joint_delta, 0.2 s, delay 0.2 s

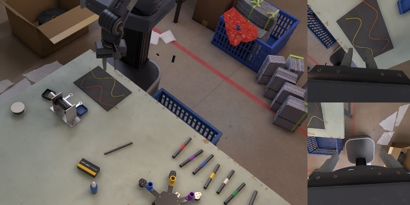R joints -34 27 6 101 -20 67 49, 377 -9 1024, 0 0 -100, 0 -100 0, 110. L joints -4 33 -12 97 -18 50 51, 480 264 899, -1 0 -100, 70 -71 -1, 31. Torso joints 505. Camera 1231 783 1882, -57 -23 -79, -52 84 13

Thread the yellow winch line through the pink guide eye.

R504447501554505500497500 L408598458490544436749491
